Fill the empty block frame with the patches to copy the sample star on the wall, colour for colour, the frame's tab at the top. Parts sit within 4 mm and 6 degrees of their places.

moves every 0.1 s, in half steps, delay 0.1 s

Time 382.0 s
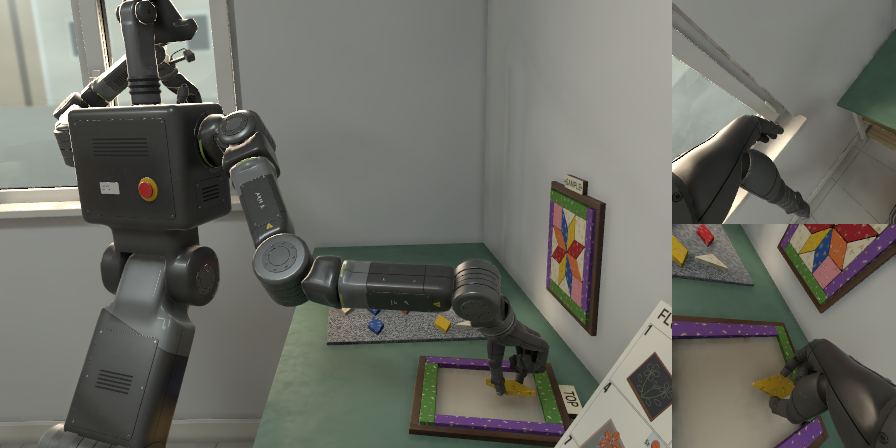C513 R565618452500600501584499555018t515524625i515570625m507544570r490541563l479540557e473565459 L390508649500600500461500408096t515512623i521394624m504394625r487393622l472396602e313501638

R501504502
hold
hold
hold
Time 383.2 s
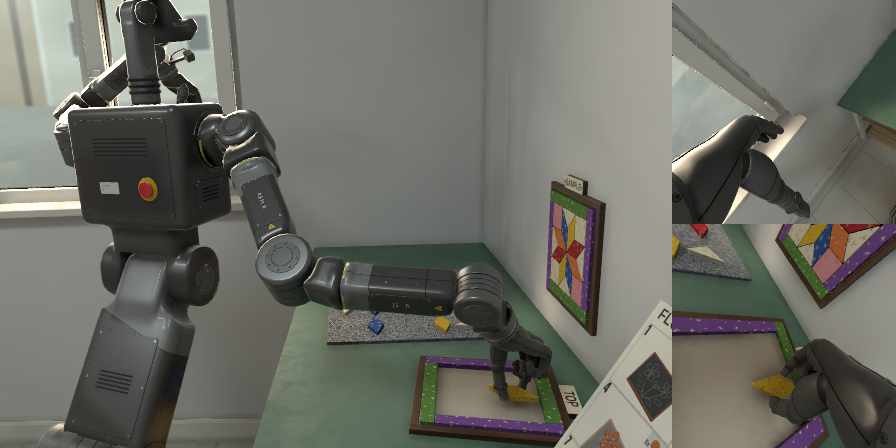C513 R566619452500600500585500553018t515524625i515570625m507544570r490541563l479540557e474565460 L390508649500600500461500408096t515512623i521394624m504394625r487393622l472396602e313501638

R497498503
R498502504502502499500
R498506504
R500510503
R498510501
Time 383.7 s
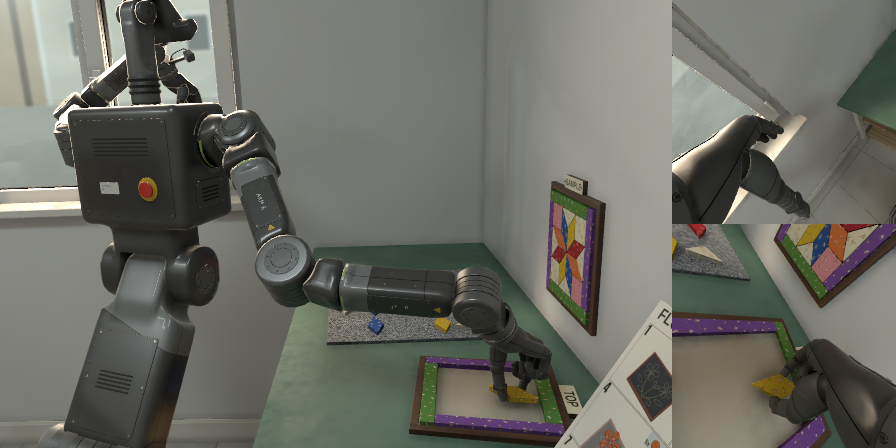C513 R566621452501600501585499552018t515524625i515570625m507544570r490541563l479540557e474566460 L390508649500600500461500408096t515512623i521394624m504394625r487393622l472396602e313501638

R498508501
hold
hold
hold
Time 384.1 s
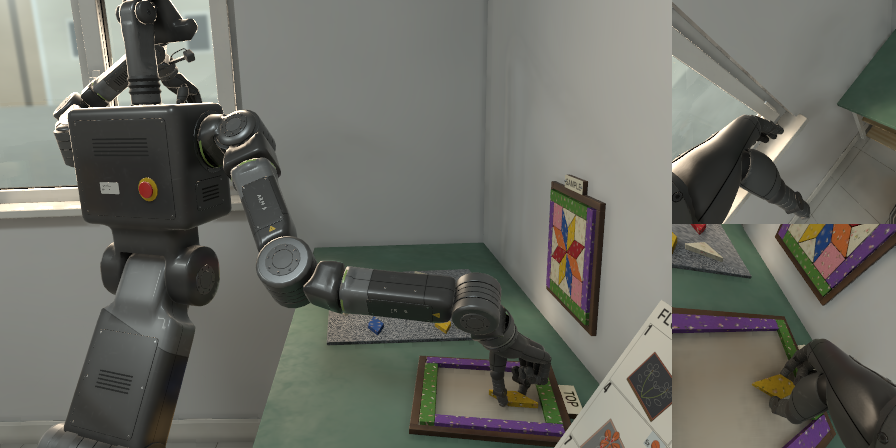C513 R566622452501600501585499552018t515524625i515570625m507544570r490541563l479540557e474567461 L390508649500600500461500408096t515512623i521394624m504394625r487393622l472396602e313501638

R500498503t500503499i500498500
R500500503t500501500i500499500
Rt500499500i500501500
Rt500498500i500501500
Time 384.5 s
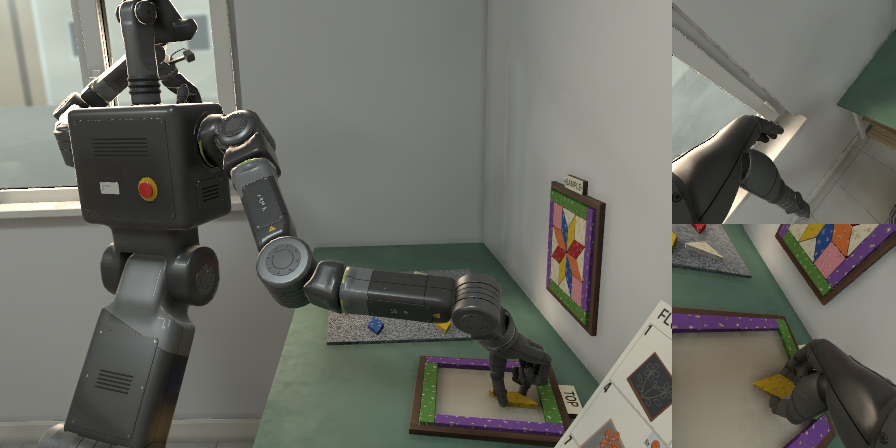C513 R566623452501600501585499552019t515523625i515570625m507544570r490541563l479540557e474567461 L390508649500600500461500408096t515512623i521394624m504394625r487393622l472396602e313501638

R498492501t500498500i500502500
R498484501t500497500i500502500
R498464504t500494500i500506500m500500501r500500501l500500501
R501444507500502500500t500492500i500507500m500500502r500500502
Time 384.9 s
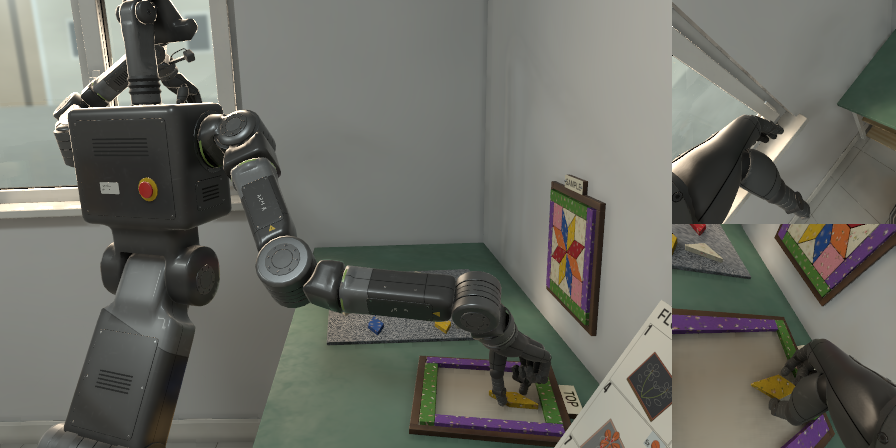C513 R566621452501600501585499552023t515521625i515573625m507544571r490541563l479540557e474566460 L390508649500600500461500408096t515512623i521394624m504394625r487393622l472396602e313501638

R506412523500508500500i500506500m500500503l500500502
R513392544498516501500r500500502
R521390576498524501500
R526408598500532500500m500500501l500499501
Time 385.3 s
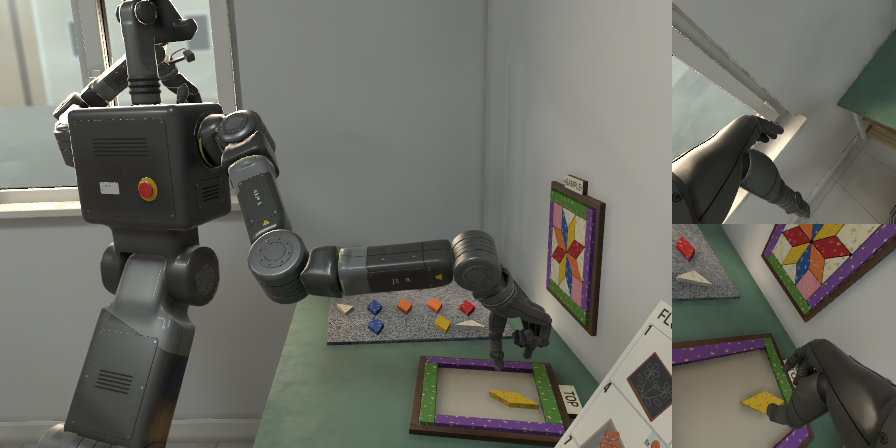C513 R567604457500600500589500546033t515514625i515579625m507544573r490541565l478540558e471563457 L390508649500600500461500408096t515512623i521394624m504394625r487393622l472396602e313501638

R529434621500536500500r500500501
R530456628500538500500l501499501
R528474635500540500500e544520534
R526484639502542499500
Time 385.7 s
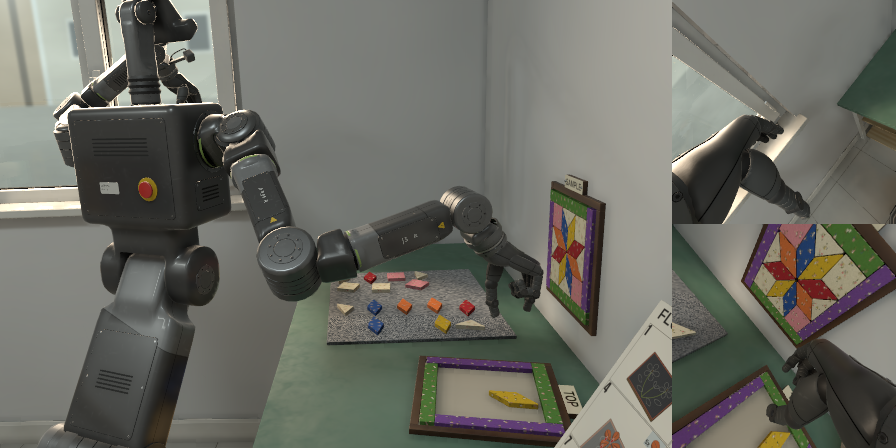C513 R573592483500600499598500521033t515513625i515579625m507544574r490541566l479539560e477563459 L390508649500600500461500408096t515512623i521394624m504394625r487393622l472396602e313501638

R522498640502542499500
R515508641500542500500
R509516640500544500500
R502522638500548500500
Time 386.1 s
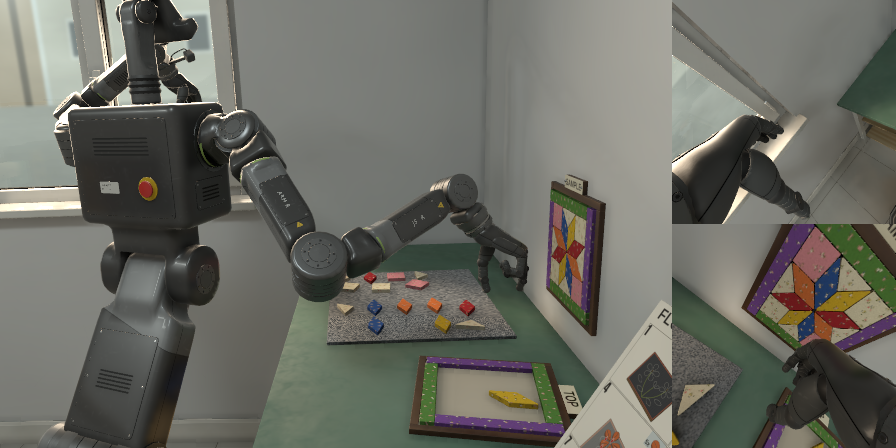C513 R576593506500600500600500496033t515513625i515579625m507544574r490541566l479539560e485567467 L390508649500600500461500408096t515512623i521394624m504394625r487393622l472396602e313501638

R495532636500550500500
R488540634500552500500
R480552630500556500500e550526609
R475558621500556500500
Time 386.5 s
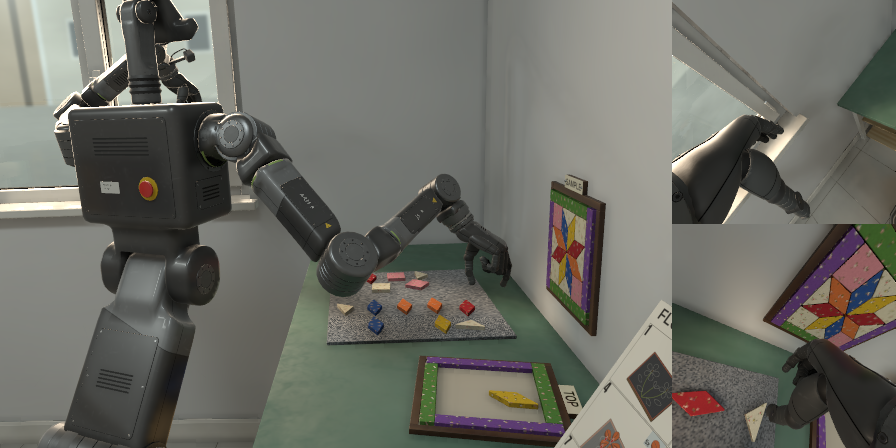C513 R576600532500600499593500463033t515513625i515579625m507544574r490541566l479539560e497572484 L390508649500600500461500408096t515512623i521394624m504394625r487393622l472396602e313501638

R475558598500550500500
R477554576501538502500
R482546548500526500500
R489540527500514500500
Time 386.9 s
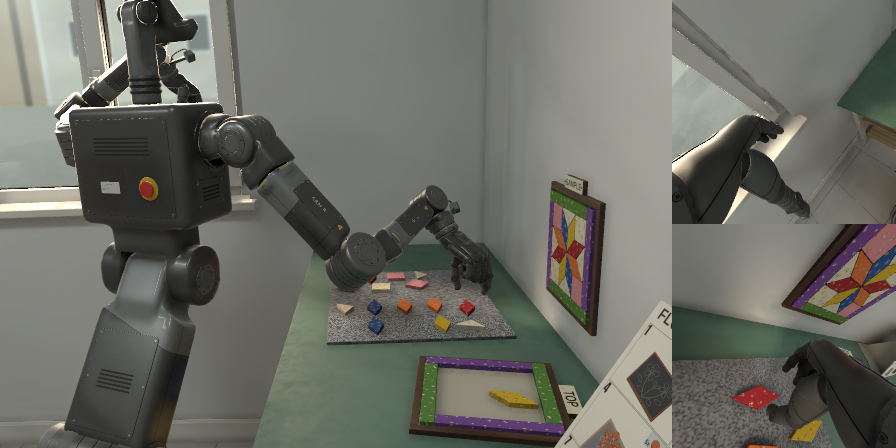C513 R571611550500600499577500436033t515513625i515579625m507544574r490541566l479539560e502577505 L390509649500600500461500408096t515512623i521394624m504394625r487393622l472396602e313501638

R493528511500508500500
R495518504
R498508501
hold
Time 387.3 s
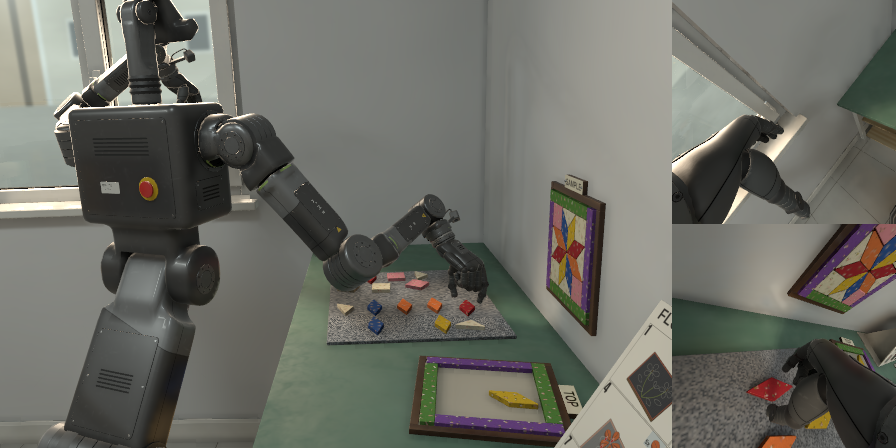C513 R570617553500600499573500432033t515513625i515579625m507544574r490541566l479539560e501580510 L390508649500600500461500408096t515512623i521394624m504394625r487393622l472396602e313501638

hold
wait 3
R497498497
hold
hold
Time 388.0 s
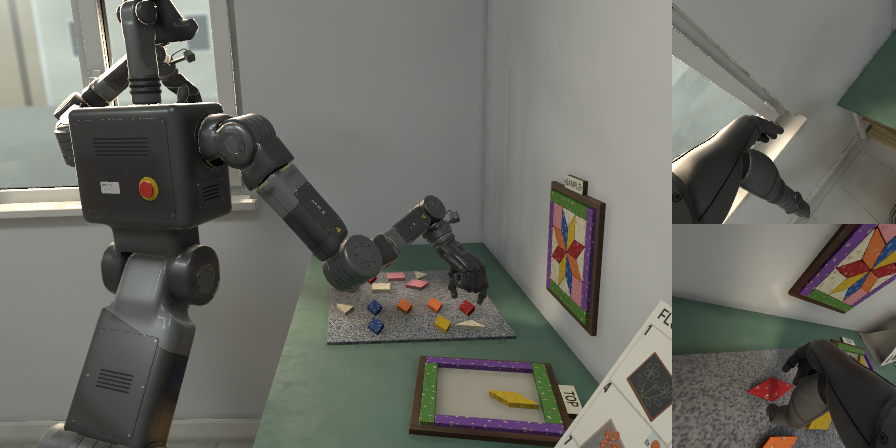C513 R570617552500600499574500432033t515513625i515579625m507544574r490541566l479539560e501580510 L390509649500600500461500408096t515512623i521394624m504394625r487393622l472396602e313501638

hold
R500508500502500499500t500503500i500497500
R500516500502498499500t500505500i500495500
R499524498i500495500
R500520500t500505500i500495500
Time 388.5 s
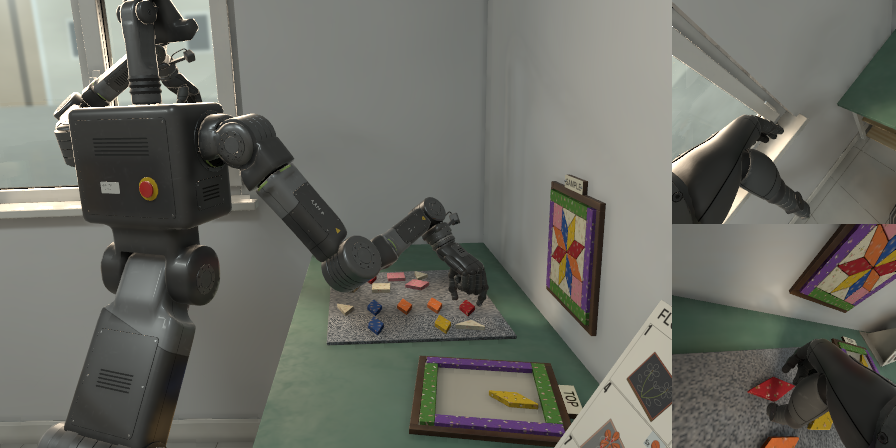C513 R570619552500600500574500433030t515515625i515577625m507544574r490541566l479539560e500580510 L390509649500600500461500408096t515512623i521394624m504394625r487393622l472396602e313501638

R498514501t500504500i500495500
Rt500504500i500495500
Rt500504500i500495500
Rt500505500i500495500
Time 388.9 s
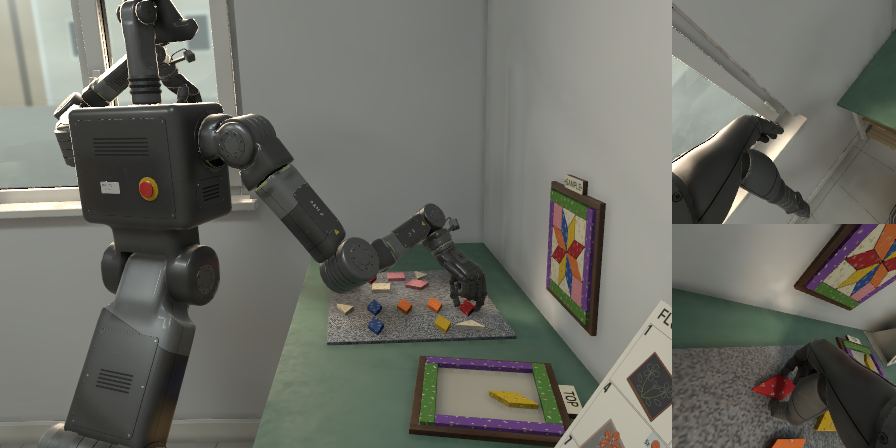C513 R570622552500600500574500433021t515521625i515570626m507544574r490541566l479539560e499581510 L390508649500600500461500408096t515512623i521394624m504394625r487393622l472396602e313501638

R499498498t500502500i500497500
Rt500503499i500497499m500500499r500500499l500500499
Rm500500498r500500498l500501498
Rm500500497r500500497
R498490501l500501498
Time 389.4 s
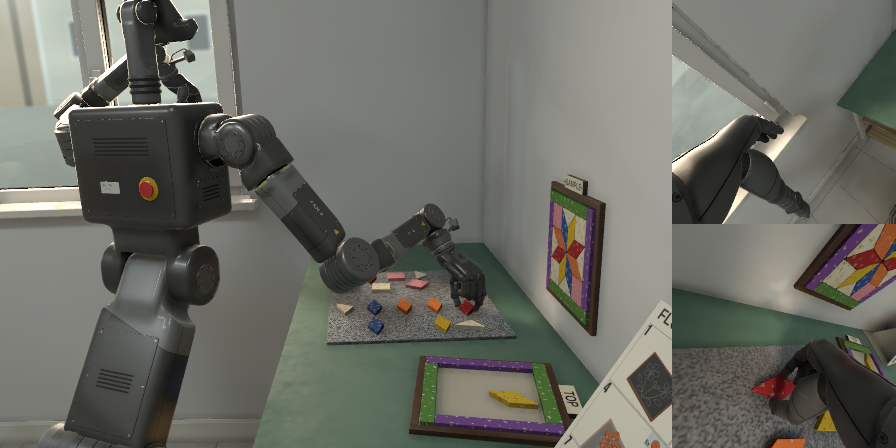C513 R570622552500600500574500433019t515522624i515569625m507544573r490541565l479539558e499581510 L390508649500600500461500408096t515512623i521394624m504394625r487393622l472396602e313501638

R499482498
R497468484
R494460464500498500500e503488459
R490460425500492500500
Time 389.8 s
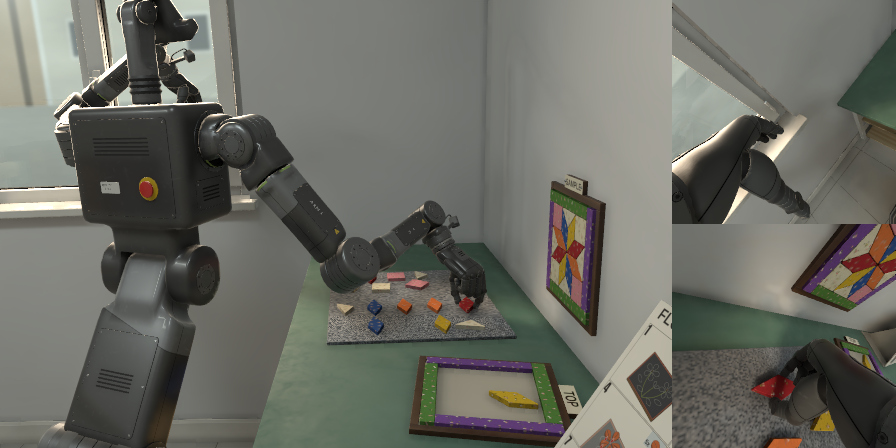C513 R570619551500600500574500433019t515522624i515569625m507544571r490541563l479540557e499581509 L390509649500600500461500408096t515512623i521394624m504394625r487393622l472396602e313501638

R487466392500490500500
R483474369500488500500
R482480367500488500500
R482486367500488500500
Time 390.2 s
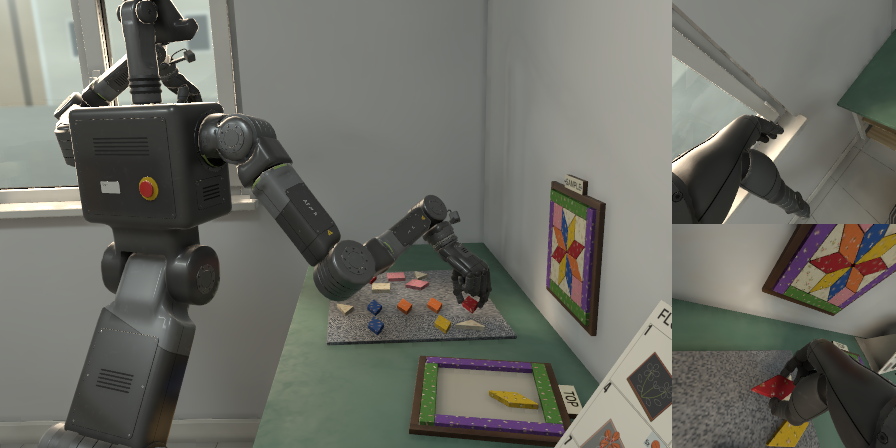C513 R568613530500600500579500438019t515522624i515569625m507544571r490541563l479540557e492577486 L390508649500600500461500408096t515512623i521394624m504394625r487393622l472396602e313501638

R482490367500488500500e434476404
R483492366498488501500e431472409
R485494368497488500500e428470419
R485498368499488498500e424472430
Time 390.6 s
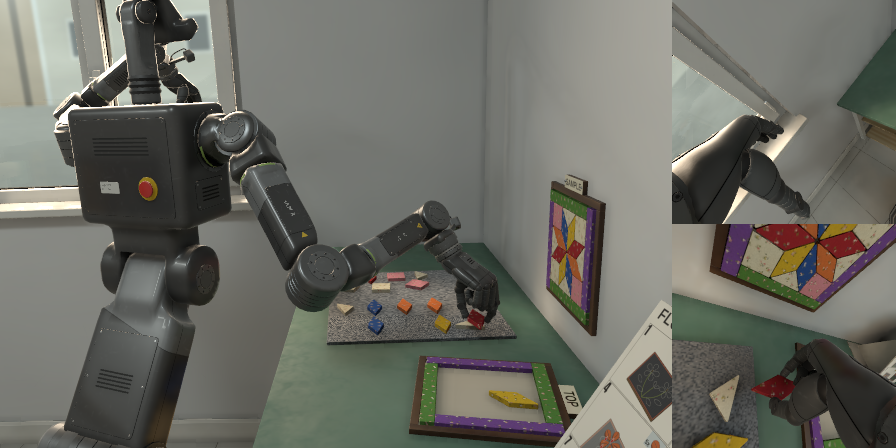C513 R565611504500600501584501445019t515522624i515569625m507544571r490541563l479540557e479573469 L390508649500600500461500408096t515512623i521394624m504394625r487393622l472396602e313501638

R482500367499488498500e425468437
R483504369500488500500
R483506369500488500500
R484510371500488500500e442484473
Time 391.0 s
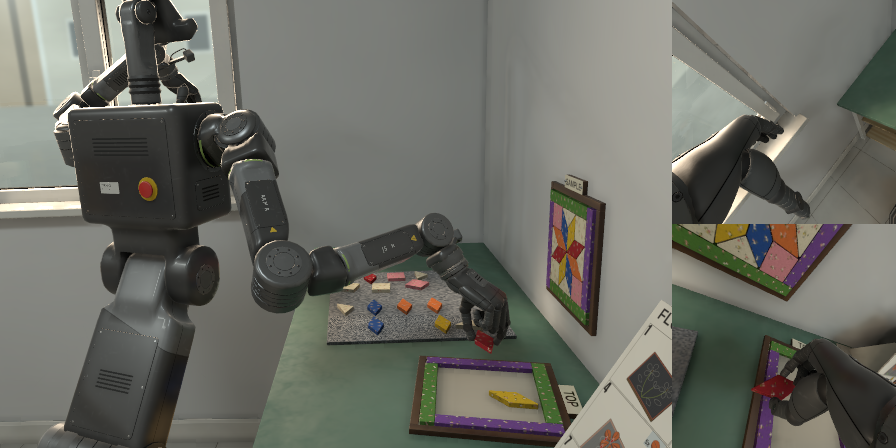C513 R562611481500600500588500452019t515522624i515569625m507544571r490541563l479540557e468568460 L390508649500600500461500408096t515512623i521394624m504394625r487393622l472396602e313501638

R484512373499488498500e449494485
R485516393499490498500e462510500
R487520415499492498500e475510505
R490522441500494500500e485506504
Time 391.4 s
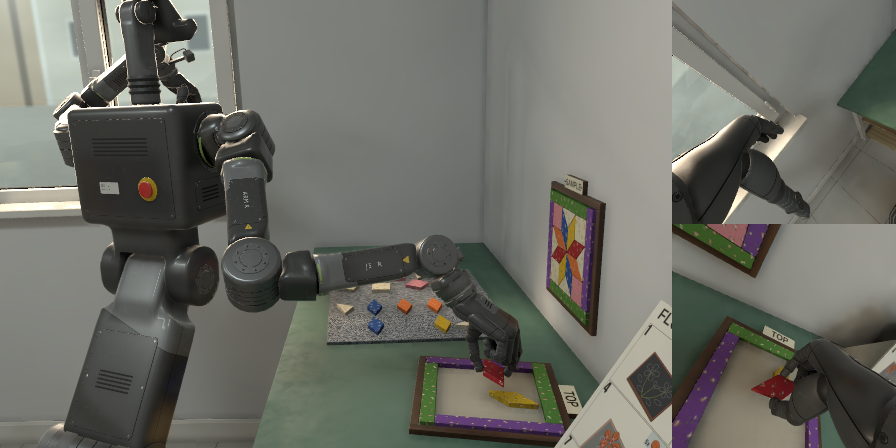C513 R559614456500600500591500459019t515522624i515569625m507544571r490541563l479540557e458566456 L390508649500600500461500408096t515512623i521394624m504394625r487393622l472396602e313501638

R495522460e494498499
R498518478
R498514491
hold
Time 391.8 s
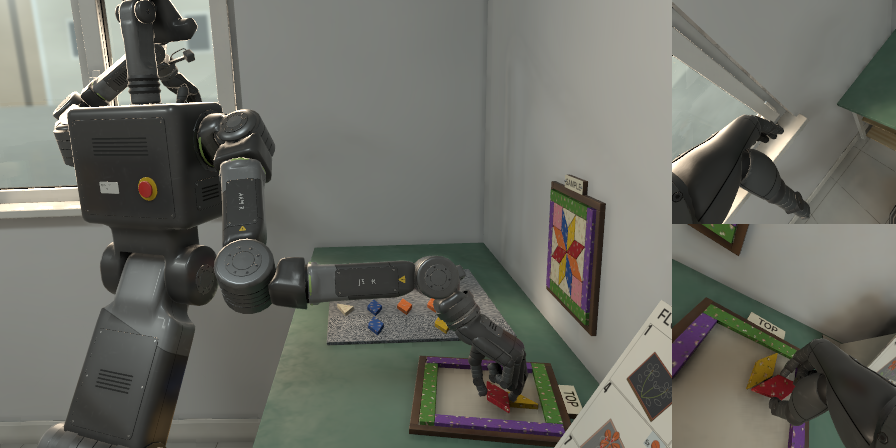C513 R558619447500600501592500461019t515522624i515569625m507544571r490541563l479540557e457566456 L390508649500600500461500408096t515512623i521394624m504394625r487393622l472396602e313501638

hold
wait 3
R500498503
R501498504
hold
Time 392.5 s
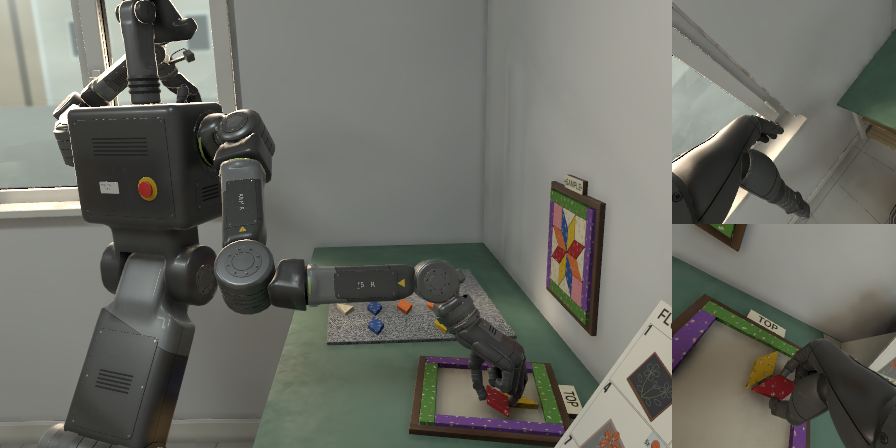C513 R558620447500600501592500461019t515522624i515569625m507544571r490541563l479540557e457567457 L390508649500600500461500408096t515512623i521394624m504394625r487393622l472396602e313501638

hold
hold
R500498503497496500500
R501500504497494500500
R501506504497494500500
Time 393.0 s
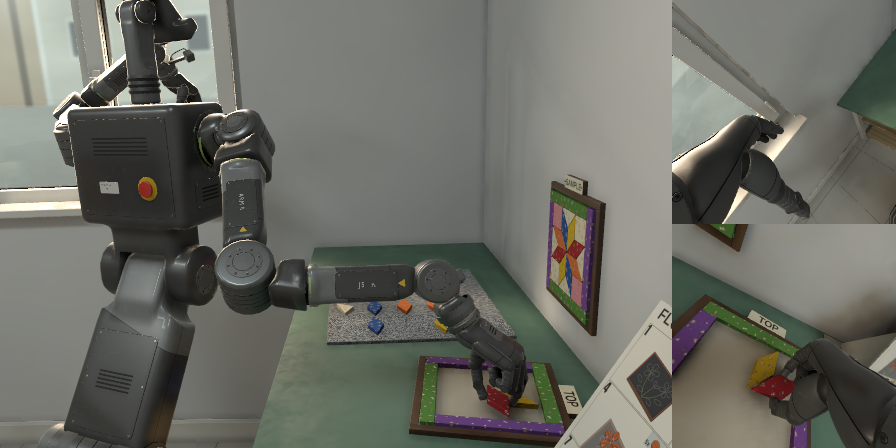C513 R558620447500600500593500462019t515522624i515569625m507544571r490541563l479540557e457566456 L390508649500600500461500408096t515512623i521394624m504394625r487393622l472396602e313501638

R500510503
R500510503
R498506501
R500502503
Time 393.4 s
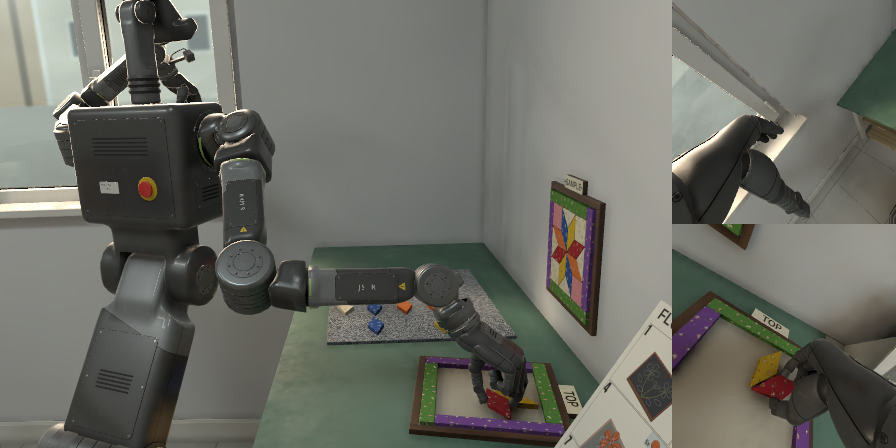C513 R558622447500600499593500464019t515522624i515569625m507544571r490541563l479540557e457567457 L390508649500600500461500408096t515512623i521394624m504394625r487393622l472396602e313501638

R501500504
hold
hold
hold
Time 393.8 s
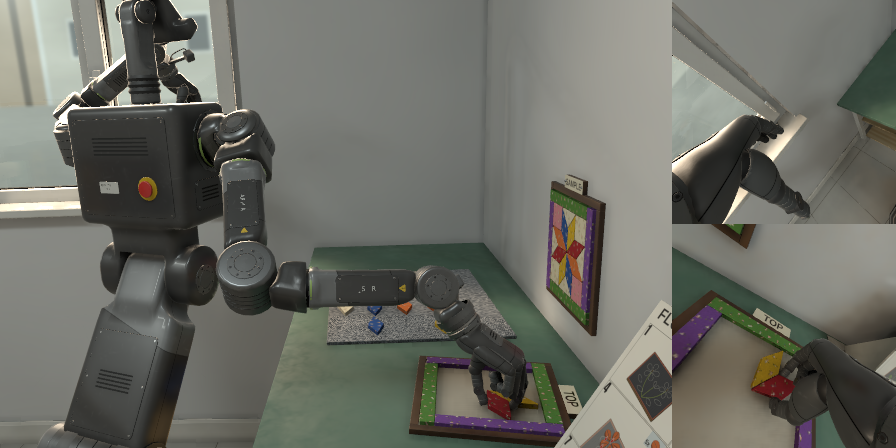C513 R558622448500600499593500464019t515522624i515569625m507544571r490541563l479540557e457567457 L390508649500600500461500408096t515512623i521394624m504394625r487393622l472396602e313501638

hold
R501498502502502499500
hold
hold
R500496503
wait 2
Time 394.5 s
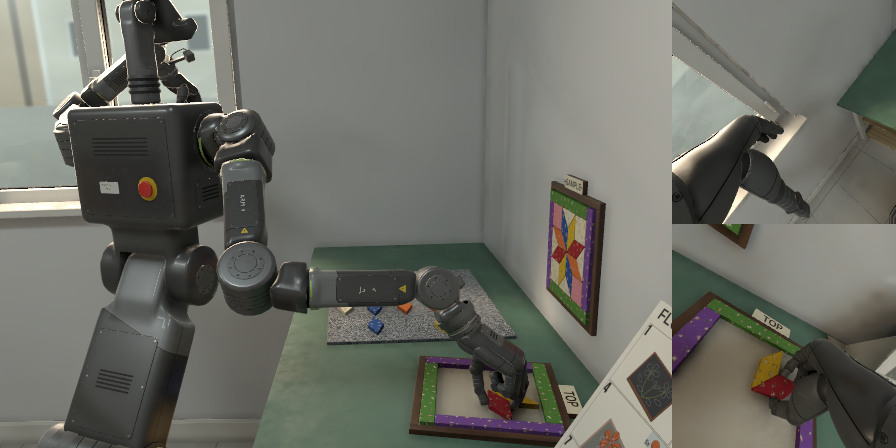C513 R559622448501600500593499463019t515522624i515569625m507544571r490541563l479540557e457568457 L390508649500600500461500408096t515512623i521394624m504394625r487393622l472396602e313501638

R500498503t500502500m500500499
R500500503t500501500i500499500m500500499
Rt500499500i500501500m500500501
Rt500499500i500502500m500500501
R498492501t500498500i500502500
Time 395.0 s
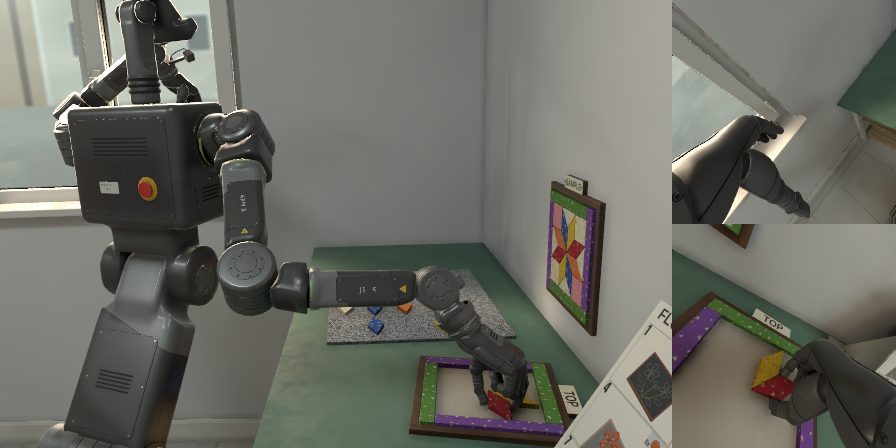C513 R559622448501600500593499463021t515521624i515570625m507544571r490541563l479540557e457568457 L390508649500600500461500408096t515512623i521394624m504394625r487393622l472396602e313501638

R498486504t500497500i500503500
R495470509500496500500t500494500i500507500r500500501l500500501
R488458523500492500500t500493500i500509500m500500502r500500502
R470452558498480501500e466506502
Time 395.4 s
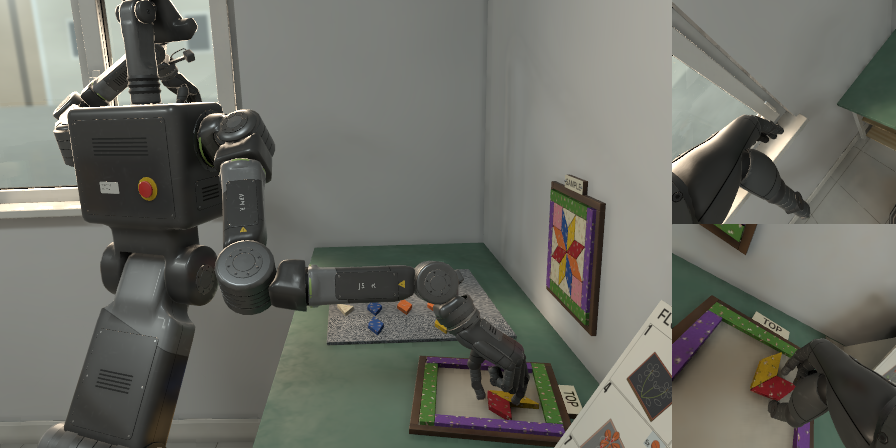C513 R558619449501600500594499465027t514517624i515575625m507544571r490541564l478540557e457567457 L390508649500600500461500408096t515512623i521394624m504394625r487393622l472396602e313501638

R451458595500470500500r500500502l500500501e449516511
R439466618500462500500m499500501e441514510
R434474624500460500500
R435482623498458501500l501499501
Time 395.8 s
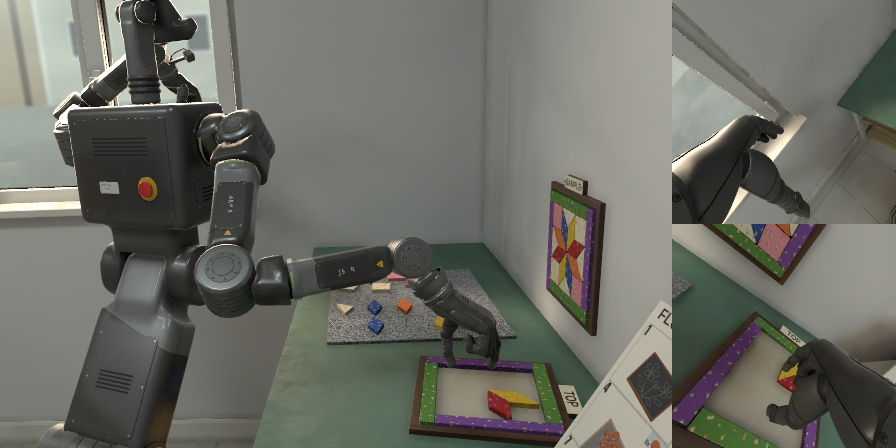C513 R549612466501600499599499484034t514513624i515580625m506544573r490540566l478540558e448568458 L390508649500600500461500408096t515512623i521394624m504394625r487393622l472396602e313501638

R435488623501458502500m500500501
R437492624501458502500
R435496626501458502500
R435500626501458502500
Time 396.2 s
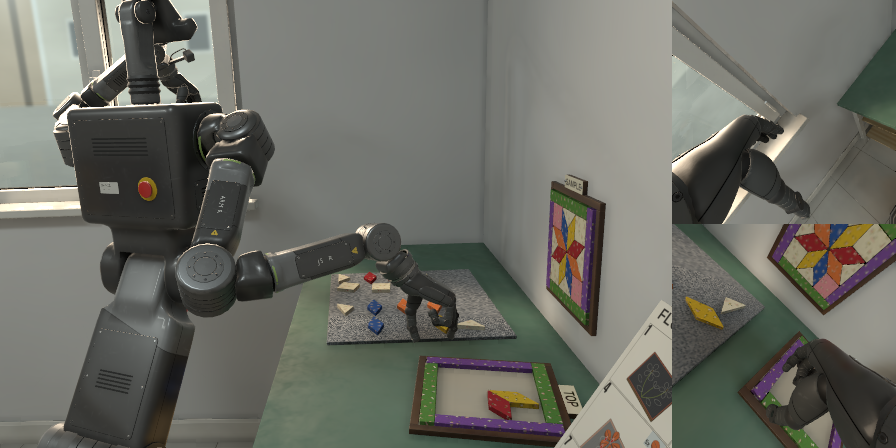C513 R536609489501600499599499511034t514513624i515580625m506544574r490540566l479539559e440568458 L390508649500600500461500408096t515512623i521394624m504394625r487393622l472396602e313501638

R434504624501458502500
R437506624501458502500e502498499
R437512622501460502500e510502500
R446516604500466500500e512508505
